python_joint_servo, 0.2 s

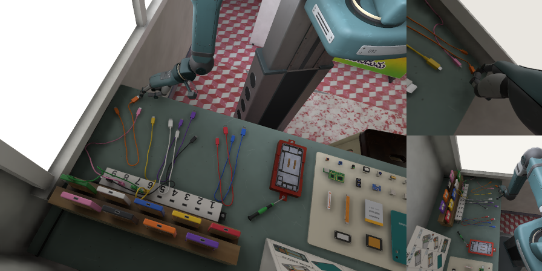R joints 105 83 98 -46 1, -62 -507 810, -3 -15 -99, -27 -95 15, 0, tips 32 78 94, 29 110 121, 5 41 64. Torso joints 863. Base. Camera 497 -503 1599, -43 15 -89, 18 98 7
arm.servo_j([1.836, 1.443, 1.704, -0.806, 0.014])
arm.gripper.move(0.000)
arm.move_thumb(0.032, 0.078, 0.094)
arm.move_index(0.029, 0.110, 0.121)
arm.move_middle(0.005, 0.041, 0.064)
torso.move(0.863)
base.move(0.000, 0.000, 0.000)

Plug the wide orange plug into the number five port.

arm.servo_j([1.842, 1.402, 1.737, -0.808, 0.102])
arm.move_middle(0.005, 0.040, 0.064)
